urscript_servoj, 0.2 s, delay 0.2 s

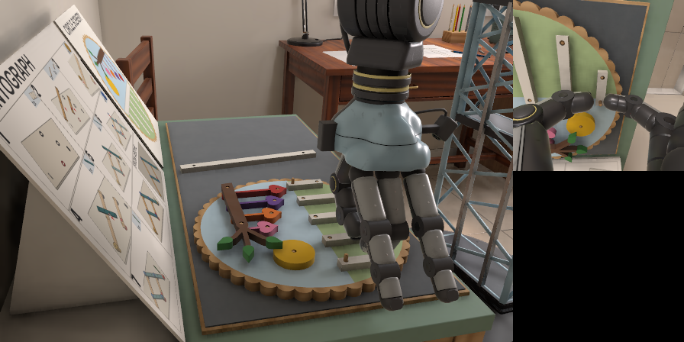R joints -40 75 -1 85 9 18 -55, 604 453 812, 2 6 -100, 7 100 6, 12, tips 0 -18 158, 30 123 159, 0 17 160, -30 124 158. Torso joints 777. Camera 882 869 1123, -29 -86 -42, -95 31 2
servoj([-0.6909, 1.3050, -0.0144, 1.4821, 0.1563, 0.3062, -0.9560])
rq_move(235)
set_thumb([0.000, -0.018, 0.158])
set_index([0.030, 0.123, 0.159])
set_middle([0.000, 0.017, 0.160])
set_ring([-0.030, 0.124, 0.158])
set_torso([0.777])

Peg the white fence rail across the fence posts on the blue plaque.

servoj([-0.5808, 1.1584, 0.0260, 1.8409, 0.0960, -0.1469, -1.0246])
rq_move(234)
set_index([0.030, 0.126, 0.156])
set_ring([-0.030, 0.124, 0.157])
